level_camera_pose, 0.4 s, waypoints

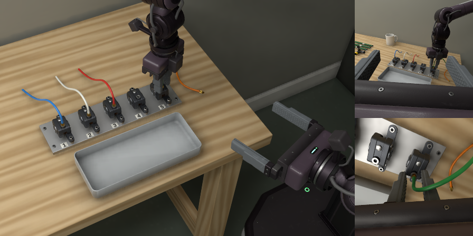R 18 1017 934, 0 100 0, 54 0 84, 24. L 184 752 596, -74 7 67, 67 2 74, 110. Camera 1084, 4 78 63, 100 -5 0
R504754483500600500554500584024 L546688399426507567567502574110

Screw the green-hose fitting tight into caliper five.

R504754484500600500470500595024
